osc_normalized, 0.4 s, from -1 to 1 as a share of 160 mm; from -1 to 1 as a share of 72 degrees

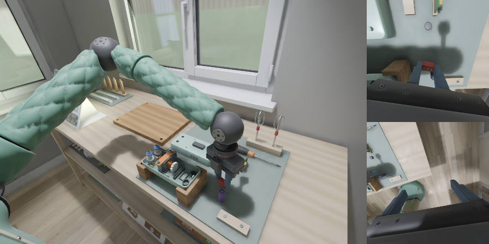R 564 -479 317, 0 0 -100, 0 -100 0, 110. L 616 -144 67, 0 0 -100, -18 -98 0, 29. Base. Camera 263 -336 553, 60 59 -54, 67 -74 -7

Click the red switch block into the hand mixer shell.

[-0.003, 0.002, 0.002, 0.000, 0.000, 0.000, -1.00, -0.203, 0.330, 0.333, -0.003, -0.002, -0.552, 0.99, 0.000, 0.000, 0.000]
